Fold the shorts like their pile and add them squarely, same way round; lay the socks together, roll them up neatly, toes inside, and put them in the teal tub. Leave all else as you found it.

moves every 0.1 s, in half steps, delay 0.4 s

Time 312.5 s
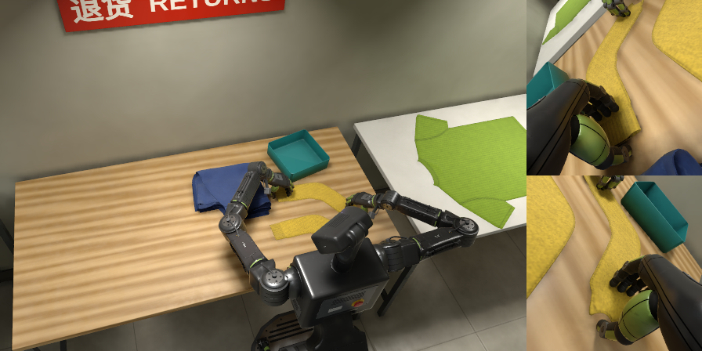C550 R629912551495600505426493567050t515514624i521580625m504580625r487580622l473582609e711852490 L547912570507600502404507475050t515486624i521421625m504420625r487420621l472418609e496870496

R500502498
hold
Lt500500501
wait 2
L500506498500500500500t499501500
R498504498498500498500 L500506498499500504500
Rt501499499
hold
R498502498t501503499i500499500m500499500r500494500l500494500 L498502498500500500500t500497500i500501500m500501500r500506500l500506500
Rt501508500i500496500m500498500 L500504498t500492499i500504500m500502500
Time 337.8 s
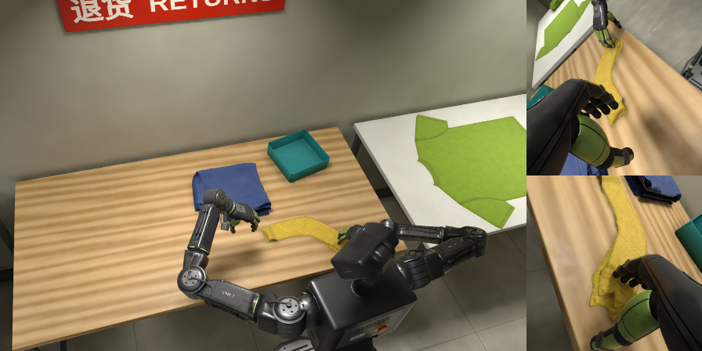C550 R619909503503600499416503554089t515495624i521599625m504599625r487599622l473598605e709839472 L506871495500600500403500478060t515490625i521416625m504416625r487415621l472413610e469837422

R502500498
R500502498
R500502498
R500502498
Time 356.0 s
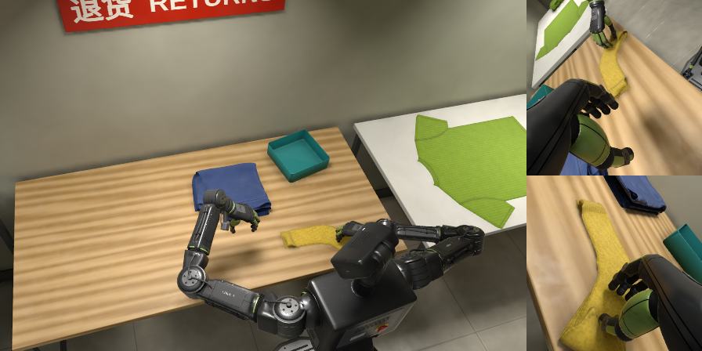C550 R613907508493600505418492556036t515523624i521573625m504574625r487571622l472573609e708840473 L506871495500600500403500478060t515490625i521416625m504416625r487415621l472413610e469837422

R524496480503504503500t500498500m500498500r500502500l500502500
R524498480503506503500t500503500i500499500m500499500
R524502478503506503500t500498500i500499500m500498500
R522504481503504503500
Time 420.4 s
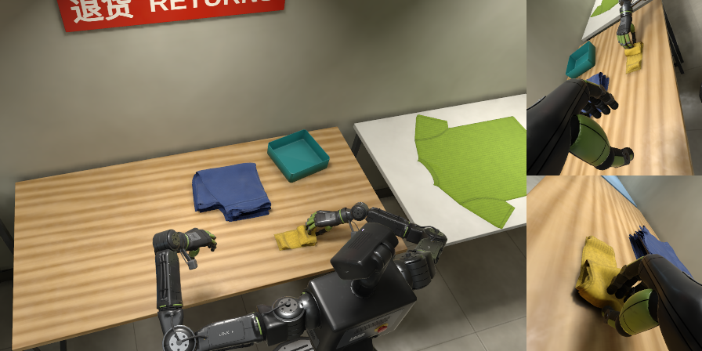C550 R582911521470595501405470502017t516534622i521565625m504567624r488564622l472566609e685865486 L471851455506600506427509432060t515490625i521416625m504416625r487415621l472413610e464825370

R494494499500500473500i500497500r500498500
R494494499500500473500t500503499i500496499m500498500l500498500
R494496499499500476500t500504499i500496499m500498500r500498500l500498500
R496496499499500478500
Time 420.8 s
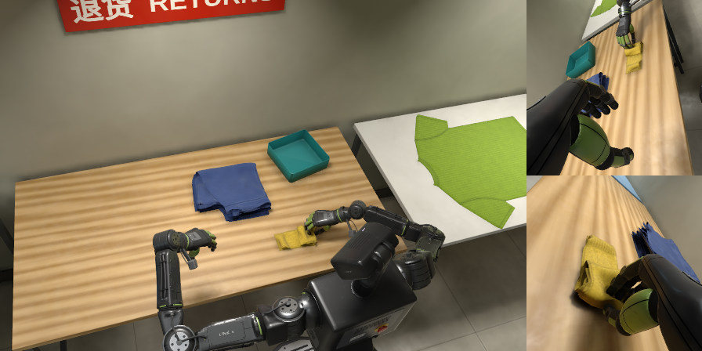C550 R581910521476597501403476502012t516537622i521563624m504565624r488562622l472564609e683864487 L471851455506600506427508432060t515490625i521416625m504416625r487415621l472413610e464825370

R496496499499500478500
R494496499499498478500i500497500m500499500r500499500l500499500
R494494499501498477500t500503499m500498500r500498500
R494496499501498475500t500504499l500499500
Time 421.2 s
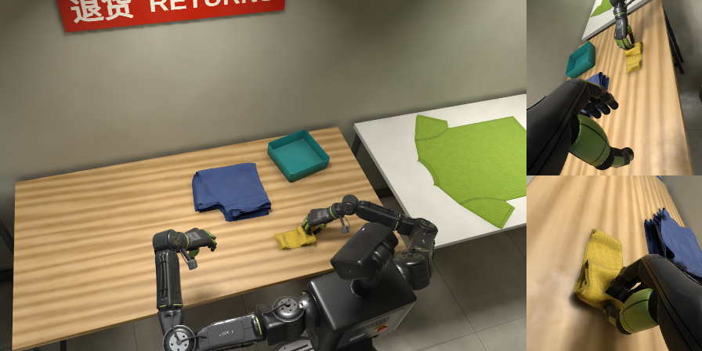C550 R580909521495600500400495502008t516538622i521560624m504562624r488560622l472562609e677862493 L471851455506600506427509432060t515490625i521416625m504416625r487415621l472413610e464825370

R494496499499498478500i500497499l500499500
R498498498499498486500m500499500l500499500
R502498500501500496500t500505499i499497499m500499500r500499500l500499500
Rl500499500
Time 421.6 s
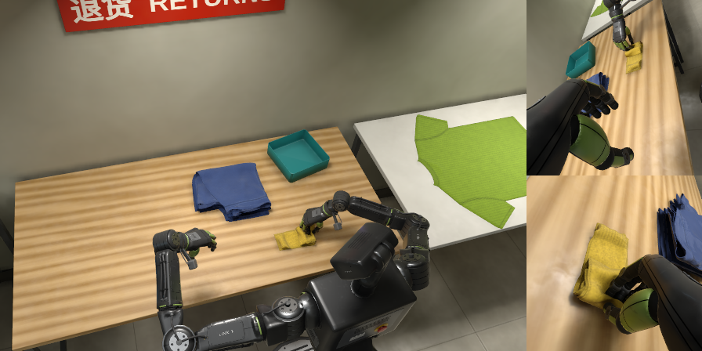C550 R579908521513599500401513501007t516538622i521559624m504561624r488558622l472561609e669860498 L471851455506600506427509432060t515490625i521416625m504416625r487415621l472413610e464825370

Rm500498500
Ri500496499r500499499l500499500
hold
Rt500505498r500499500l500499500
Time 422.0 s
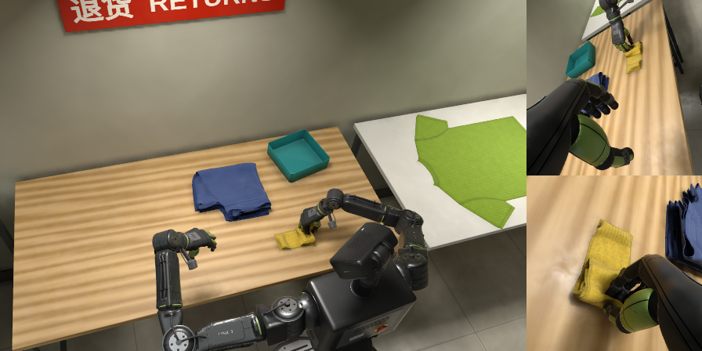C550 R578908521521598500402521501006t516539623i521559624m504561624r488557622l472559609e664858501 L471851455506600506427509432060t515490625i521416625m504416625r487415621l472413610e464825369

Rt500506498i500496499
L504498499
hold
R502498498m500498499r500499500
R500492498499498496500
R495486497498496492500
R493484495500494490500
R493484495500494490500
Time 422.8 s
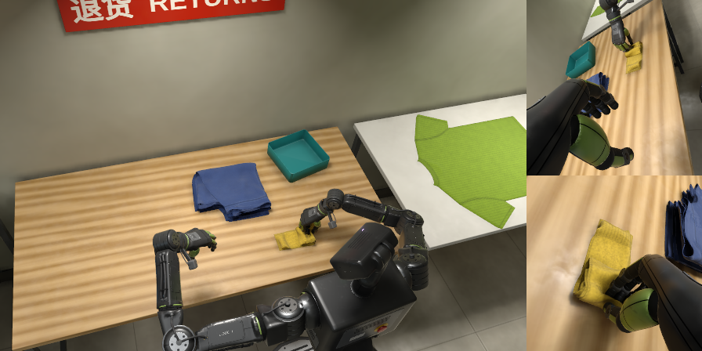C550 R578908521521598500402521501005t516539623i521559624m504560625r488556622l472558609e664858501 L471851455506600506427509432060t515490625i521416625m504416625r487415621l472413610e464825369

R495484495500494490500
R493484495500494490500
R493484495502494489500
R491486496502494489500
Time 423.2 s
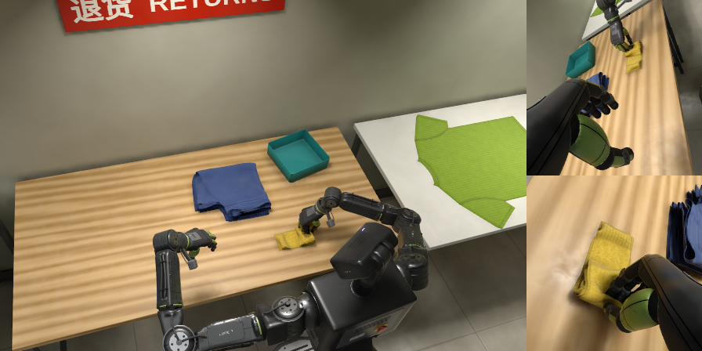C550 R578906520525597500403525499005t516539623i521559625m504559624r488556622l472558609e660857502 L471851456506600506427509432060t515490625i521416625m504416625r487415621l472413610e464825369

R491488496502494489500l500499500
R488488492501492487500
R488488492503490487500i500495499
R488488492503490487500
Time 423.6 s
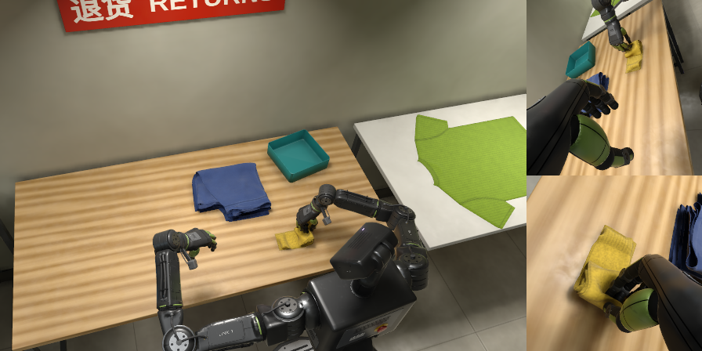C550 R576903519534594502406534494005t516539623i521559625m504559624r488556622l472558609e655855504 L471851455506600506427509432060t515490625i521416625m504416625r487415621l472413610e464825369

R486488493504492489500
R486490493506492489500e460484507
R486492493505490487500m500498500r500499500e462480506
R486492493503490487500
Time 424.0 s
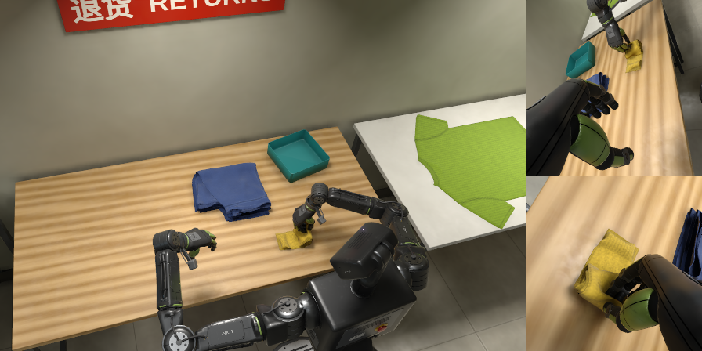C550 R573901519542591506410542489005t516539623i521559625m504559624r488556622l472557609e648852506 L471851455506600506427509432060t515490625i521416625m504416625r487415621l472413610e464825369

R486494493503492487500
R486498493505492487500t500507498
R486498493505492487500
R488498492503492487500l500499500
